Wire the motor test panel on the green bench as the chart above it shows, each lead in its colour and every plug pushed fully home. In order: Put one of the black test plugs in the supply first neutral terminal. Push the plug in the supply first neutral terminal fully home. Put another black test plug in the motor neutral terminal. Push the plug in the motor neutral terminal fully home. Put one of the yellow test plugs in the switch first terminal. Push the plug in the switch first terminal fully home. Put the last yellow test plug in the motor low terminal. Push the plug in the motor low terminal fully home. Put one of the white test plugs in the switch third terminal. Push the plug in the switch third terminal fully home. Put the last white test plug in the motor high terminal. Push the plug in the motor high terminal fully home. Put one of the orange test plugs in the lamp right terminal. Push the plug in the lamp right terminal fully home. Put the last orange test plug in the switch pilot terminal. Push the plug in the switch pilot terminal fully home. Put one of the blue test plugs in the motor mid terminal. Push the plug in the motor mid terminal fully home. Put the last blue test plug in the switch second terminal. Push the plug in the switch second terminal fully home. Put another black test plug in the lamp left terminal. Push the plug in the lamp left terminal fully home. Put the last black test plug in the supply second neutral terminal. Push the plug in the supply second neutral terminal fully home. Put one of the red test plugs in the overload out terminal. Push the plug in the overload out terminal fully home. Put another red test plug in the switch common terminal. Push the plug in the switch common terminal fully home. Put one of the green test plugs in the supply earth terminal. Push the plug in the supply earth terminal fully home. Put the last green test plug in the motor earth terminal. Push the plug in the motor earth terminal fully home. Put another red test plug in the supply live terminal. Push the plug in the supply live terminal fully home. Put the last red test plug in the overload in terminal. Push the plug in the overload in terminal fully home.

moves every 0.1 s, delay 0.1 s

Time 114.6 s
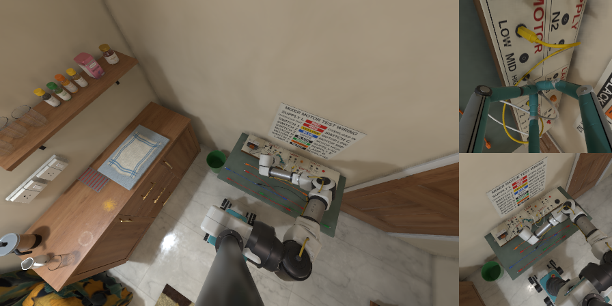C565 R606787363563573525567432530000t500498695i508502698m491501698e613686288

hold
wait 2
R500498500500500501500
R501498500501500502500
hold
R500500499
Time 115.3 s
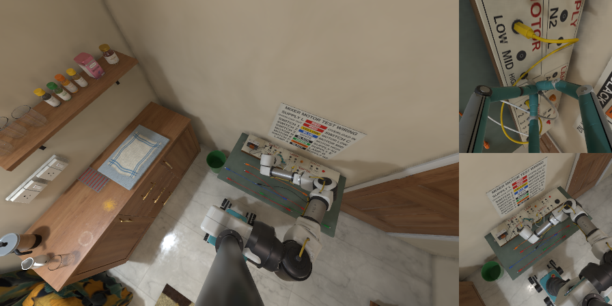C565 R607787363562574525568433529000t500498695i508502698m491501698e614685287

R499501499
R499502499
R499502500
R499501500
R499501500
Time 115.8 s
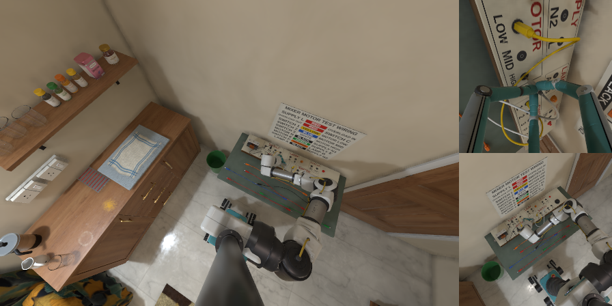C565 R608788363562574526569433529000t500498695i508502698m491501698e614686286

R499501499
R499501499
hold
R499499500
hold
